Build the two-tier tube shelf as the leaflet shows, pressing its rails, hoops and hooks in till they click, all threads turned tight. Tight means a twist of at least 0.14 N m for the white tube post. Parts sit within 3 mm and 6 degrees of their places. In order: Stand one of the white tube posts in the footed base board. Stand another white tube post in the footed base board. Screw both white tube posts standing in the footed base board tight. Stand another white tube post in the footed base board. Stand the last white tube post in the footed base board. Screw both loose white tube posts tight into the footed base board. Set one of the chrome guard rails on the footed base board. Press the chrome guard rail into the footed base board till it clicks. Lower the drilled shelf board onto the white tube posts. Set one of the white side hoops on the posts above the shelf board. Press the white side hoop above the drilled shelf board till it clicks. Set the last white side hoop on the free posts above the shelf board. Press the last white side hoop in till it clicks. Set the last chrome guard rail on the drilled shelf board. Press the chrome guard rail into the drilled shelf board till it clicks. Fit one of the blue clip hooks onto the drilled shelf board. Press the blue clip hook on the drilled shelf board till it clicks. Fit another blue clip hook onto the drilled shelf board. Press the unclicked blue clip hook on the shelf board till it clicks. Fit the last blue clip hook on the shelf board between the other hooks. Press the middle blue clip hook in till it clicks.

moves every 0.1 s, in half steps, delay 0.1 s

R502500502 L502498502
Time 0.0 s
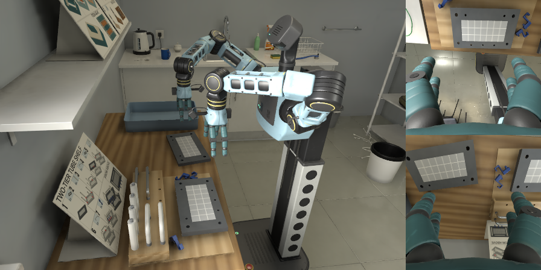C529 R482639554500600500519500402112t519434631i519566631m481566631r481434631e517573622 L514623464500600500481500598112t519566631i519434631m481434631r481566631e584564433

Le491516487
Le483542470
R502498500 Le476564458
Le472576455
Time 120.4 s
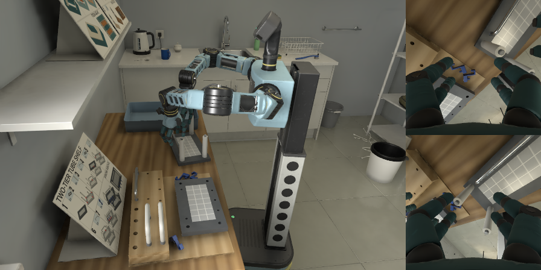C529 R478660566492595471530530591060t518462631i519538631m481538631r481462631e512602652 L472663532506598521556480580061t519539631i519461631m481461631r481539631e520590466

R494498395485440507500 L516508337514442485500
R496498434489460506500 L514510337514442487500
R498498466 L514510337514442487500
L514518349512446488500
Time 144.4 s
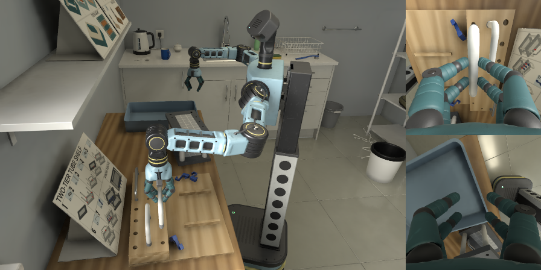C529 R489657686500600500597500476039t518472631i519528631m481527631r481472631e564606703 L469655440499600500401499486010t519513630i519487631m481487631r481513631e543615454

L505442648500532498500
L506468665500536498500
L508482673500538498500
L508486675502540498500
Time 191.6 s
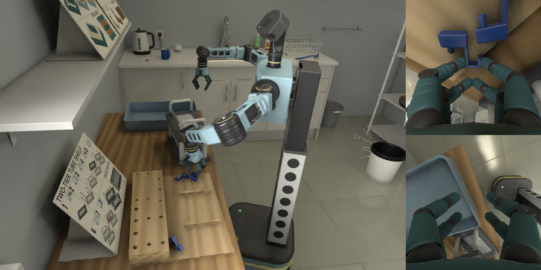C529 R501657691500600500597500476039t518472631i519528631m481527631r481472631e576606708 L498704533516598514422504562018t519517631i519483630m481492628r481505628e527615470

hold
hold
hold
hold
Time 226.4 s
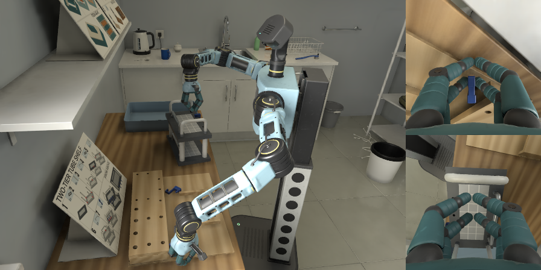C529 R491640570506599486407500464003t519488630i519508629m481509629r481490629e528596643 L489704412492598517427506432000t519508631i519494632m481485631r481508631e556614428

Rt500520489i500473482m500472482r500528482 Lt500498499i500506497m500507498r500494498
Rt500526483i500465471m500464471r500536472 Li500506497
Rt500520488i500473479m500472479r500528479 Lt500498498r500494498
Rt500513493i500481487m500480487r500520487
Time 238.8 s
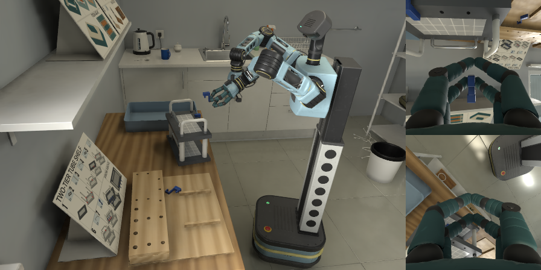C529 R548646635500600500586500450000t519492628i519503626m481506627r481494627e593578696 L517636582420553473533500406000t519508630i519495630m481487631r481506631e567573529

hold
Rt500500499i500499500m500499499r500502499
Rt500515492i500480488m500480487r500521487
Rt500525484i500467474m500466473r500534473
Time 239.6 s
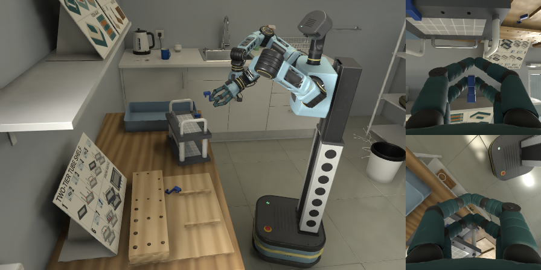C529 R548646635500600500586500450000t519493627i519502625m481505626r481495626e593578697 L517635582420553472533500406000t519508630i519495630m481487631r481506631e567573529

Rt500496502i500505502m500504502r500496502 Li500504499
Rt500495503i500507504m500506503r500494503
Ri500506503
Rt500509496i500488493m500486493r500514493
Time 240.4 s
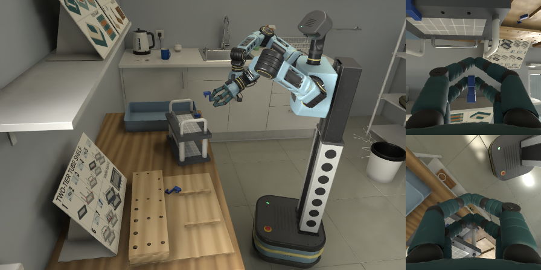C529 R548646635500600500586500450000t519493627i519502625m481504626r481495627e593578697 L517635582420553472533500406000t519508630i519495631m481487631r481506631e567573529

Rt500505498i500492496m500490495r500510495
Rt500499501i500501501m500499500r500501500
Rt500495502i500507503m500505502r500495502
Rm500505502
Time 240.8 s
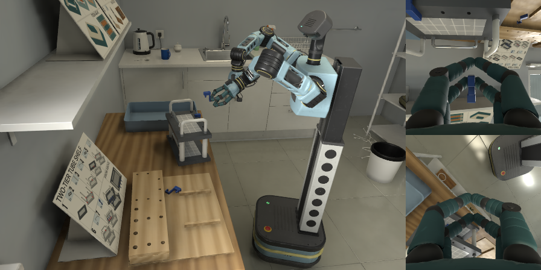C529 R548646635500600500586500450000t519490629i519505627m481507627r481493628e593578697 L517635582420553472533500406000t519508630i519495631m481487631r481506631e567573529

Rt500501500i500499500m500498499r500502499
Rt500515493i500480488m500480488r500520488 Li500503498
Rt500525484i500467474m500466474r500534474
Ri500471476
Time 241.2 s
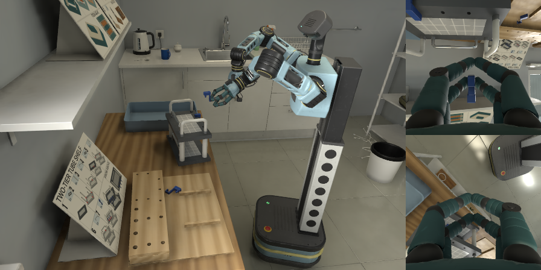C529 R548646635500600500586500450000t519493628i519502625m481505626r481495627e593578697 L517635582420553472533500406000t519508630i519495630m481487631r481506631e567573529

Rt500515491i500479485m500478484r500523484
Rt500509495i500488492m500486491r500515491
Rt500502499i500496498m500495497r500506497
Rt500496502i500505503m500504502r500496502
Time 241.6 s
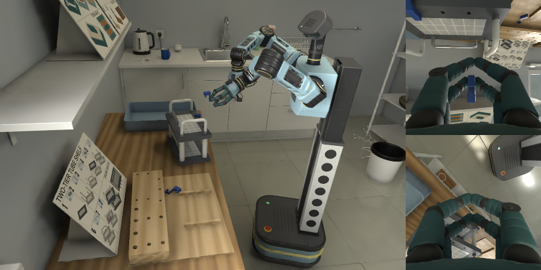C529 R548646635500600500586500450000t519492628i519503625m481505626r481495627e593578697 L517635582420553472533500406000t519508630i519495630m481487631r481506631e567573529

Rt500495503i500507504m500505503r500494503
Ri500506503r500495502
Rt500507497i500492496m500491496r500509496
Rt500520489i500474483m500474483r500527483
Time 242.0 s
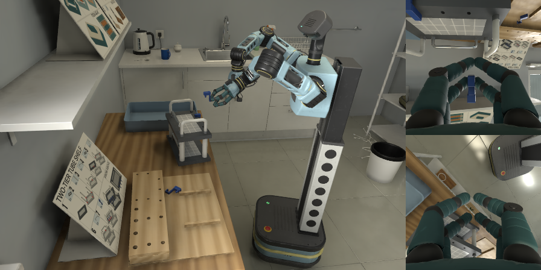C529 R548646635500600500586500450001t519489630i519507628m481508628r481491628e593578697 L517635582420553472533500406000t519508630i519495630m481487631r481506631e567573529

Rt500527482i500465471m500464471r500536471
Rt500520488i500473479m500471478r500529478
Rt500513493i500481487m500479486r500521486
Rt500507496i500489493m500488492r500513492
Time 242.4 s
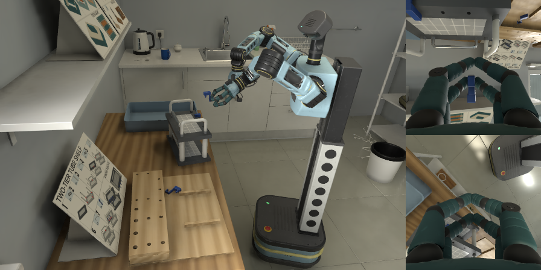C529 R548646635500600500586500450000t519493628i519502626m481505627r481495627e593578697 L517635582420553472533500406000t519508630i519495630m481487631r481506631e567573529

Rt500501500i500498499m500497498r500504498
Rt500495502i500507503m500505502r500495502
Rr500495502
hold
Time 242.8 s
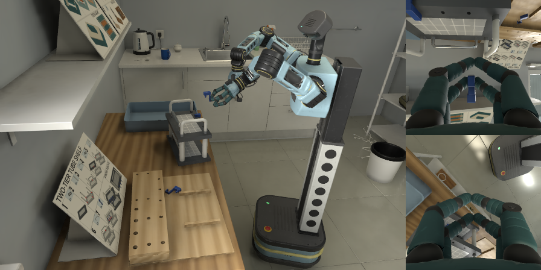C529 R548646635500600500586500450000t519490629i519506627m481508628r481492628e593578697 L517635582420553472533500406000t519508630i519495630m481487631r481506631e567573529

Rt500510495i500486492m500486492r500514492
Rt500522487i500470479m500470479r500530479
Rt500526483i500466472m500466472r500534472
Rt500518490i500475482m500474481r500526481
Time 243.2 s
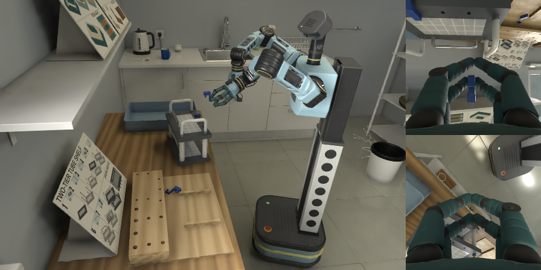C529 R548646635500600500586500450000t519493627i519502625m481504626r481495626e593578697 L517635582420553472533500406000t519508630i519495630m481487631r481506631e567573529

Rt500512494i500483489m500482488r500518488
Rt500506498i500492496m500491495r500510495
Rt500500501i500501501m500500501r500501500
Rt500496503i500506504m500506503r500495503
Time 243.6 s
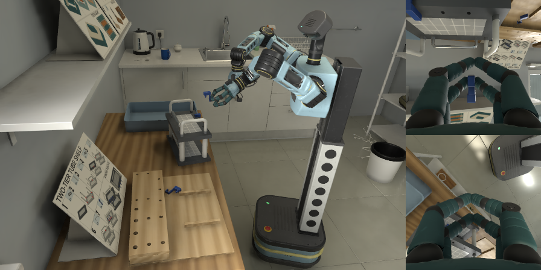C529 R548646635500600500586500450000t519491628i519503626m481506627r481494627e593578697 L517635582420553472533500406000t519508630i519495630m481487631r481506631e567573529

Ri500506503r500495502
Rt500498501
Rt500512494i500484491m500484491r500516491
Rt500523485i500469477m500468477r500532477
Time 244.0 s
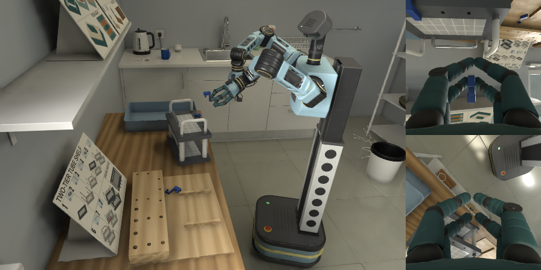C529 R548646635500600500586500450000t519491629i519505628m481507628r481493628e593578697 L517635582420553472533500406000t519508630i519495630m481487631r481506631e567573529

Rt500525483i500467471m500466471r500534472
Rt500517489i500476481m500475481r500525482
Rt500511494i500484489m500483489r500517489
Rt500505498i500492496m500491496r500508496
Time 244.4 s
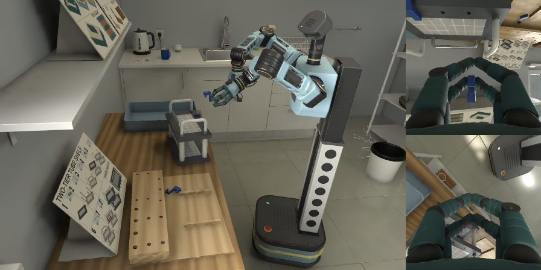C529 R548646635500600500586500450000t519493628i519503626m481505626r481495626e593578697 L517635582420553472533500406000t519508630i519495630m481487631r481506631e567573529

Rt500498501i500502501m500501501r500499501
Rt500495503i500506503m500505503r500494503
Rt500496502i500506502m500505502
Rt500500501i500501500m500502500r500498500
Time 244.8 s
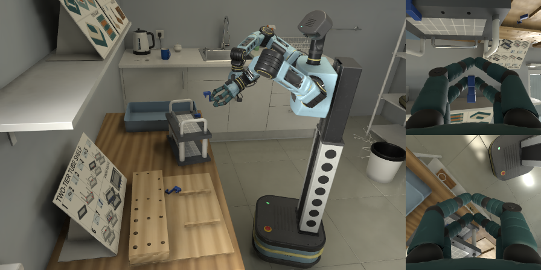C529 R548646635500600500586500450003t519489630i519507628m481509629r481491629e593578697 L517635582420553472533500406000t519508630i519495630m481487631r481506631e567573529

Rt500514493i500482490m500482489r500518489
Rt500525485i500467477m500467476r500533476
Rt500524484i500468474m500468474r500532474
Rt500517489i500476483m500476483r500524483
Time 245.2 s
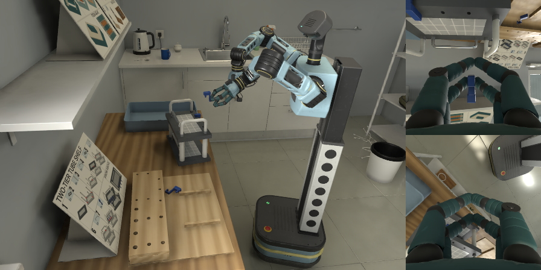C529 R548646635500600500586500450000t519493628i519502626m481505626r481495626e593578697 L517635582420553472533500406000t519508630i519495630m481487631r481506631e567573529

Rt500511494i500485490m500484490r500516490
Rt500505497i500493496m500493496r500507496
Rt500498501i500503501m500502501r500498501
Rt500496502i500507503m500506503r500494503
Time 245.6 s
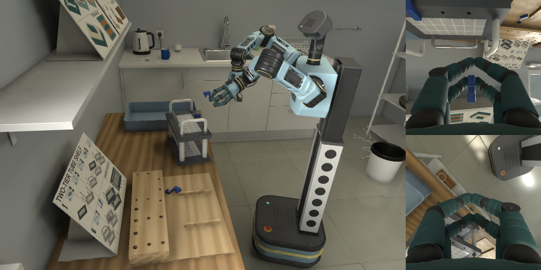C529 R548646635500600500586500450000t519492628i519503626m481506626r481494626e593578697 L517635582420553472533500406000t519508630i519495630m481487631r481506631e567573529

hold
Rt500505498i500494497m500493497r500507497
Rt500518490i500476485m500475485r500525485 L502502501
Rt500526482i500465471m500464471r500536471 L504520501501500498500
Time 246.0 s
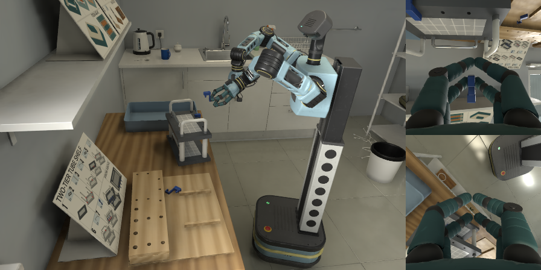C529 R548646635500600500586500450000t519493628i519503626m481505627r481494627e593578697 L517636582420553472533500406000t519508630i519495630m481487631r481506631e567573529

Rt500521486i500471477m500470476r500530476 L503546503501500496500
Rt500515491i500479485m500478484r500522484 L503580505502500494500
Rt500508495i500487492m500486491r500514491 L504606509502498492500
Rt500502499i500496498m500495497r500505497 L504622509503498490500
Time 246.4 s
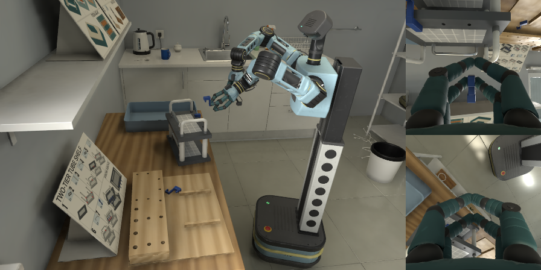C529 R548646635500600500586500450000t519493628i519503626m481505627r481495627e593578697 L517646583421555472533500406000t519508630i519495630m481487631r481506631e563577532

Rt500496502i500505503m500504502r500496502 L506624510503500490500
Rt500496502i500506503m500505502r500495502 L505614505502500492500
Rr500496502 L505596503
Rt500510496i500487493m500486493r500514493 L504578501
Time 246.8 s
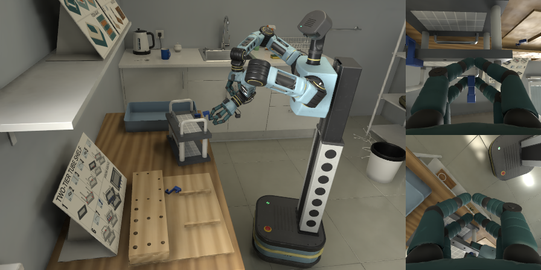C529 R548646635500600500586500450002t519489630i519507628m481509628r481491628e593578697 L517664584424559472534499406000t519508630i519495630m481487631r481506631e558584537

Rt500522487i500471479m500470479r500530479 L504560501
Rt500525483i500467472m500466472r500534472 L502538499
Rt500518489i500475481m500474481r500526481
Rt500511494i500483489m500482488r500518488
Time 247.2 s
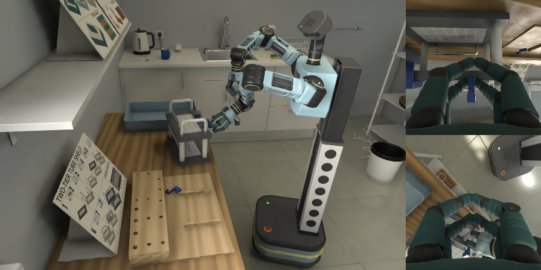C529 R548646635500600500586500450000t519493628i519502626m481505627r481495626e593578697 L518674584424559472534499406000t519508630i519495630m481487631r481506631e556591541

Rt500505498i500492496m500490495r500509495
Rt500499501i500501501m500499500r500501500
Rt500495502i500507503m500506502r500494502 L502498501
Rm500505502r500495502
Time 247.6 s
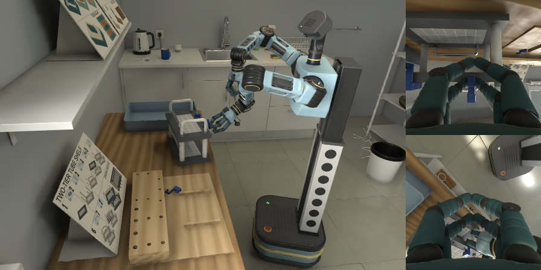C529 R548646635500600500586500450000t519490629i519505627m481507628r481493628e593578697 L518674584424559473534500406000t519508630i519495630m481487631r481506631e556591541

Rt500502499i500498498m500497498r500503498
Rt500516491i500479486m500478486r500522486 L501498502
Rt500526484i500466473m500466473r500535473 Li500504498
Rt500520487i500472478m500471477r500529477 Li500504498
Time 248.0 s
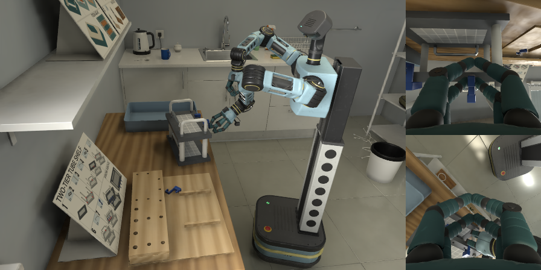C529 R548646635500600500586500450000t519493627i519503625m481505626r481495626e593578697 L518674584424559473534500406000t519508630i519495630m481487631r481506631e556591542

Rt500514492i500480486m500479485r500521485 Li500504499
Rt500508496i500489493m500487492r500513492
Rt500502500i500497499m500495498r500504498
Rt500495503i500507504m500505503r500495503
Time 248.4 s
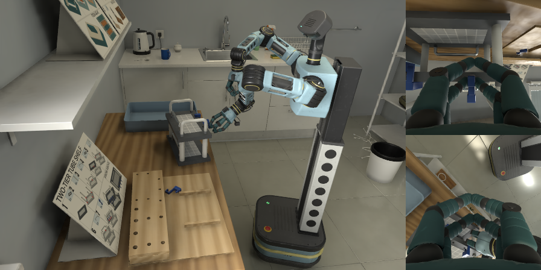C529 R548646635500600500586500450000t519492628i519503625m481505626r481494626e593578697 L518674585424559473534500406000t519508630i519495631m481487631r481506631e556591542

Ri500507503m500505503r500494503
hold
Rt500511494i500485491m500485491r500515491
Rt500523486i500469478m500469477r500532478
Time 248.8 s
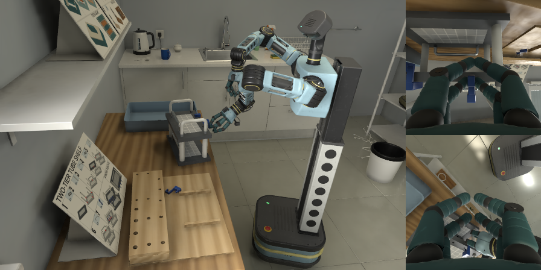C529 R548646635500600500586500450000t519491629i519506627m481507628r481492627e593578697 L518674585424559473534500406000t519508630i519495631m481487631r481506631e556591542

Rt500525483i500466473m500466472r500534472
Rt500519489i500474481m500473480r500527480
Rt500513493i500482488m500481487r500519487
Rt500507497i500491495m500489494r500511494
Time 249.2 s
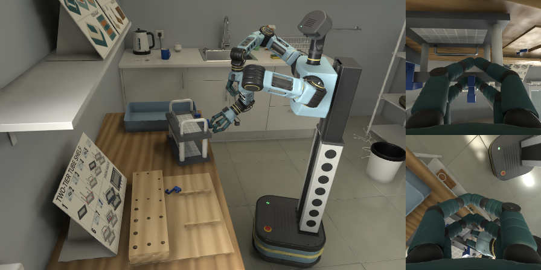C529 R548646635500600500586500450000t519493628i519502625m481505626r481495626e593578697 L518674585424559473534500406000t519508630i519495631m481487631r481506631e556591542

Rt500501500i500499500m500498499r500502499
Rt500495503i500507504m500506503r500494503
hold
Rt500497501i500505502m500504502
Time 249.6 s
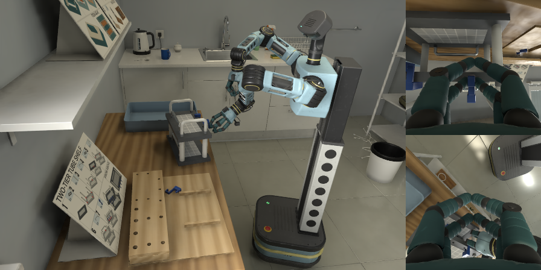C529 R548646635500600500586500450002t519489630i519507628m481509628r481491628e593578697 L518674585424559473534500406000t519508630i519495631m481487631r481506631e556591542

Rt500508496i500489495m500488495r500511495
Rt500521488i500473482m500472482r500528482
Rt500527483i500465471m500464471r500536471 Li500503498
Rt500520488i500473479m500472478r500528479
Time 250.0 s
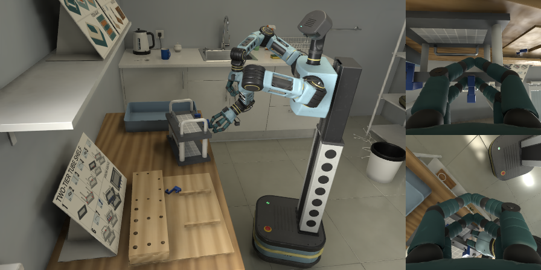C529 R548646635500600500586500450000t519493628i519503626m481505627r481495627e593578697 L518674585424559473534500406000t519508630i519495631m481487631r481506631e556591542

Rt500513493i500481488m500480487r500520487
Rt500507497i500490494m500488493r500512493
Rt500501500i500499499m500497499r500503499
Rt500495502i500506502m500505502r500495502
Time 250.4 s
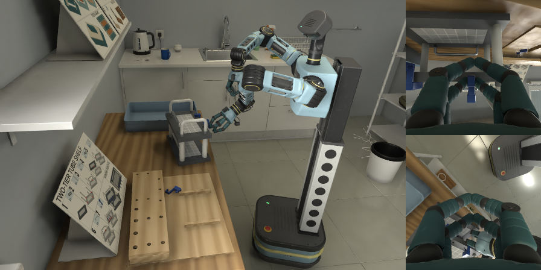C529 R548646635500600500586500450000t519492628i519503626m481505627r481494627e593578697 L518674585424559473534500406000t519508630i519495630m481487631r481506631e556591542

Ri500506502m500505502r500495502
Rt500497501i500504502
Rt500508496i500489495m500489494r500511494
Rt500521489i500473483m500472482r500528482
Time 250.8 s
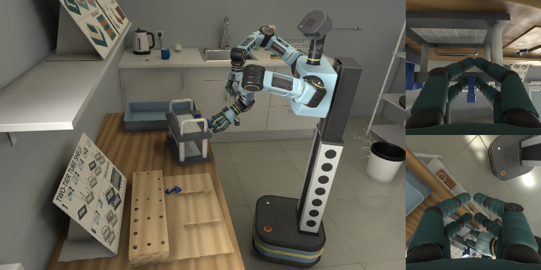C529 R548646635500600500586500450000t519490629i519506627m481507628r481492628e593578697 L518674585424559473534500406000t519508630i519495630m481487631r481506631e556591542

Rt500526483i500465472m500464471r500536472
Rt500521487i500471477m500470477r500530477
Rt500515491i500479485m500478484r500522485
Rt500509496i500487492m500486492r500514492
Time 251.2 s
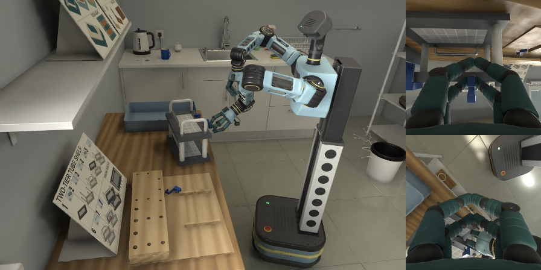C529 R548646635500600500586500450000t519493628i519502626m481505627r481495626e593578697 L518674585424559473534500406000t519508630i519495630m481487631r481506631e556591542

Rt500503499i500496497m500494497r500505497
Rt500496502i500505502m500504502r500496502
Rt500496502i500506502m500505502r500495502
Ri500505502r500496502
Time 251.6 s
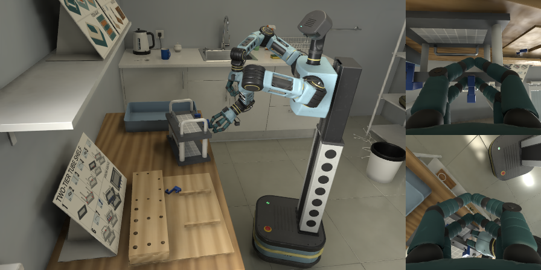C529 R548646635500600500586500450000t519490630i519506627m481508628r481492628e593578697 L518674585424559473534500406000t519508630i519495630m481487631r481506631e556591542

Rt500506497i500492496m500491496r500509496
Rt500519489i500474484m500474483r500526483
Rt500526483i500465472m500464471r500536471
Rt500520488i500472479m500471478r500529478
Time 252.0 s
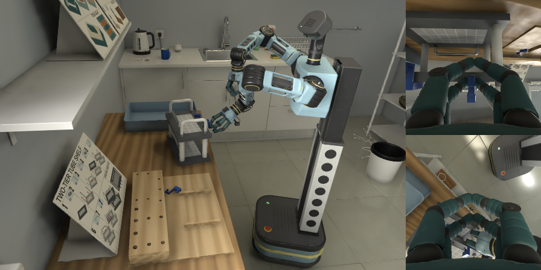C529 R548646635500600500586500450000t519493628i519502626m481505627r481495626e593578697 L518674585424559473534500406000t519508630i519495630m481487631r481506631e556591542

Rt500514492i500481487m500479486r500521486
Rt500508496i500489493m500487492r500513493
Rt500501500i500498499m500496498r500504499
Rt500496502i500506503m500505502r500495502
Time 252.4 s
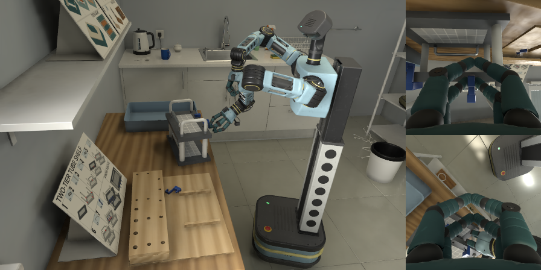C529 R548646635500600500586500450000t519492628i519503626m481506627r481494627e593578697 L518674585424559473534500406000t519508630i519495630m481487631r481506631e556591542

Rt500496502i500506503r500495502
hold
Rt500508497i500489495m500488495r500511495
Rt500520489i500473482m500472482r500528482
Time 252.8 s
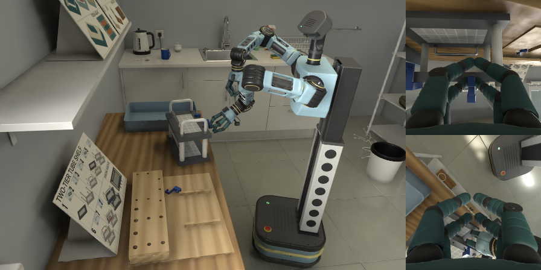C529 R548646635500600500586500450000t519490629i519506628m481507628r481492628e593578697 L518674585424559473534500406000t519508630i519495630m481487631r481506631e556591542

Rt500526483i500465471m500465471r500535471
Rt500519488i500473480m500473479r500527479
Rt500513493i500482488m500481487r500519487
Rt500507497i500490494m500490494r500511494
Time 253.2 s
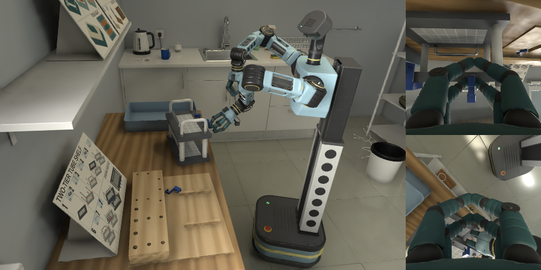C529 R548646635500600500586500450000t519493628i519503626m481505627r481495627e593578697 L518674585424559473534500406000t519508630i519495630m481487631r481506631e556591542

Rt500500501i500499499m500499499r500501499
Rt500496502i500506502m500505502r500495502
Rt500496501m500505502r500495502
Rt500497501i500504502
